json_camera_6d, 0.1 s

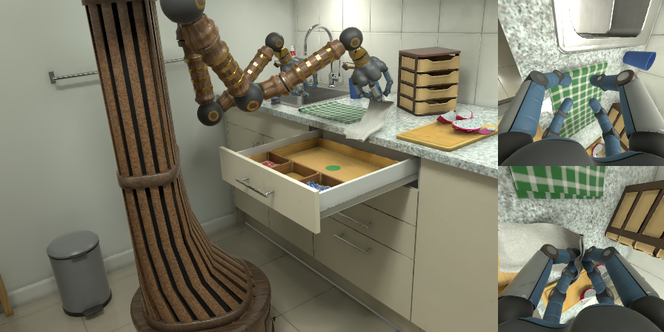R 513 -270 1677, 54 63 56, 84 -34 -43, 8, tips 0 -15 177, 11 0 175, 2 12 176, -11 -2 176. L 266 -358 2008, 55 62 56, 9 -71 70, 55, tips 0 37 179, 37 0 179, 0 -38 179, -38 0 179. Base. Camera 1413, -8 -93 -35
{"right": {"position": [0.513, -0.270, 1.677], "rotation": [0.084, -0.699, 0.710, 0.836, -0.337, -0.432], "gripper": 0.008, "thumb": [0.000, -0.015, 0.177], "index": [0.011, 0.000, 0.175], "middle": [0.002, 0.012, 0.176], "ring": [-0.011, -0.002, 0.176]}, "left": {"position": [0.266, -0.358, 2.008], "rotation": [-0.830, 0.341, 0.442, 0.086, -0.705, 0.704], "gripper": 0.055, "thumb": [0.000, 0.037, 0.179], "index": [0.037, 0.000, 0.179], "middle": [0.000, -0.038, 0.179], "ring": [-0.038, 0.000, 0.179]}, "base": [0.000, 0.000, 0.000]}

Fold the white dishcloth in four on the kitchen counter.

{"right": {"position": [0.513, -0.260, 1.681], "rotation": [0.084, -0.700, 0.710, 0.836, -0.338, -0.432], "gripper": 0.000, "thumb": [0.000, -0.005, 0.171], "index": [-0.003, 0.000, 0.167], "middle": [-0.001, -0.003, 0.167], "ring": [0.004, 0.000, 0.167]}, "left": {"position": [0.266, -0.358, 2.008], "rotation": [-0.830, 0.340, 0.442, 0.086, -0.706, 0.703], "gripper": 0.055, "thumb": [0.000, 0.037, 0.179], "index": [0.038, 0.000, 0.179], "middle": [0.000, -0.038, 0.179], "ring": [-0.038, 0.000, 0.179]}, "base": [0.000, 0.000, 0.000]}
